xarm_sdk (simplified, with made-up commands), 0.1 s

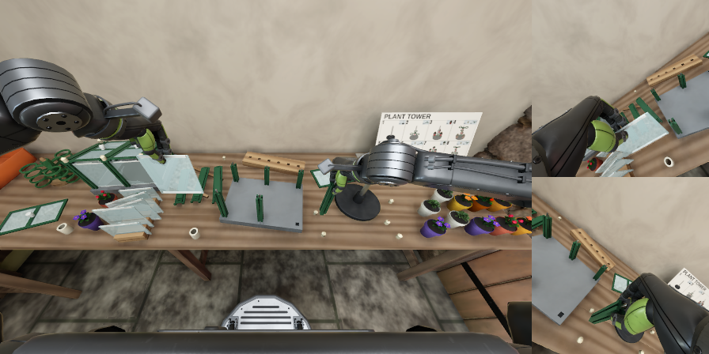R 421 -206 234, 0 1 -100, 100 -2 0, 6, tips 16 32 124, 16 60 125, 7 45 63, -10 43 56, -22 42 51. L 419 246 356, 1 1 -100, -100 -1 -1, 0, tips 15 -41 124, 24 -53 125, 5 -54 125, -10 -43 56, -22 -41 51. Base. Head 0 49. Camera 97 -6 648, 66 0 -75, 0 -100 0
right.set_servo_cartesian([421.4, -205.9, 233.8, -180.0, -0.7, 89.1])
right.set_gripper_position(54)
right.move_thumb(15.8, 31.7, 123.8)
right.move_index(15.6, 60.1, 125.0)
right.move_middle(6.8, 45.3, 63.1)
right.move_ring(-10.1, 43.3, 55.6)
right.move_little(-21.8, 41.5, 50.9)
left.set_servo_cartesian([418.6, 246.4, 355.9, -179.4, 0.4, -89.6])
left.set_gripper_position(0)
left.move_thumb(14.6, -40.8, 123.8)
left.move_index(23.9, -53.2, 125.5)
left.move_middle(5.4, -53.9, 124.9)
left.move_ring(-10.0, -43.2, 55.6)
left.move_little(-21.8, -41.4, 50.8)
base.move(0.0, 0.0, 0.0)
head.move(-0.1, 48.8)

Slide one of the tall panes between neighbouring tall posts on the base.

right.set_servo_cartesian([421.1, -203.4, 234.7, -180.0, -0.5, 89.2])
right.set_gripper_position(0)
right.move_thumb(17.7, 50.4, 117.4)
right.move_index(18.6, 42.0, 118.0)
right.move_middle(6.7, 45.3, 63.0)
right.move_ring(-10.2, 43.6, 55.3)
right.move_little(-21.4, 41.5, 50.9)
left.set_servo_cartesian([418.4, 249.1, 355.6, -179.5, 0.3, -89.6])
left.move_thumb(17.4, -58.4, 116.7)
left.move_index(21.3, -44.4, 122.0)
left.move_middle(5.6, -46.5, 121.3)
left.move_ring(-10.2, -43.5, 55.4)
left.move_little(-21.4, -41.4, 50.8)
base.move(-4.1, -6.6, 0.0)
